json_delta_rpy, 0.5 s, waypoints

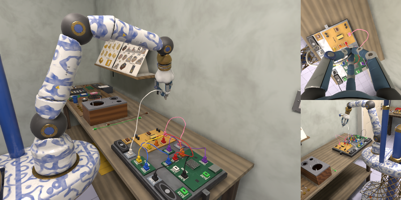R 571 -28 339, 29 25 -92, 59 -80 -3, 2, tips 0 -9 147, 9 5 147, -6 4 146. Base. Camera 17 -637 588, 57 75 -33, 80 -60 2

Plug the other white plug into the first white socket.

{"arm": {"position": {"x": -55.8, "y": -131.2, "z": -25.1}, "rotation": {"roll": -8.3, "pitch": 13.8, "yaw": -19.7}, "grip": 0.00, "thumb": {"thumb_x": 0.0, "thumb_y": 1.4, "thumb_z": -0.6}, "index": {"index_x": -2.2, "index_y": -0.7, "index_z": -0.5}, "middle": {"middle_x": 1.1, "middle_y": -0.6, "middle_z": -0.6}}}
